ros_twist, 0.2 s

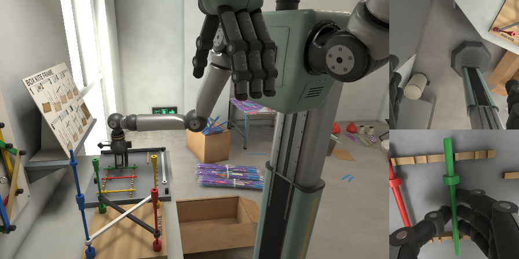R 465 -513 41, 0 0 -100, -33 -94 0, 2, tips 0 -11 144, 23 9 146, 0 9 147, -23 9 146. L 441 258 603, 0 0 -100, 0 -100 0, 126, tips 0 76 145, 23 -74 147, 0 -74 147, -23 -74 147. Base. Camera 658 570 670, -44 -81 -38, -88 47 2

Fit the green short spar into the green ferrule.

right_twist: {linear: {x: 0.021, y: 0.041, z: 0.128}, angular: {x: -0.14, y: -0.38, z: -0.29}}
right_gripper: {position: 0.000}
right_thumb: {thumb_x: 0.000, thumb_y: 0.000, thumb_z: 0.000}
right_index: {index_x: 0.000, index_y: 0.000, index_z: 0.000}
right_middle: {middle_x: 0.000, middle_y: 0.000, middle_z: 0.000}
right_ring: {ring_x: 0.000, ring_y: 0.000, ring_z: 0.000}
left_twist: {linear: {x: 0.000, y: 0.000, z: 0.000}, angular: {x: 0.00, y: 0.00, z: 0.00}}
left_gripper: {position: 0.126}
left_thumb: {thumb_x: 0.000, thumb_y: 0.000, thumb_z: 0.000}
left_index: {index_x: 0.000, index_y: 0.000, index_z: 0.000}
left_middle: {middle_x: 0.000, middle_y: 0.000, middle_z: 0.000}
left_ring: {ring_x: 0.000, ring_y: 0.000, ring_z: 0.000}
cmd_vel: {linear: {x: 0.000, y: 0.000}, angular: {z: 0.00}}
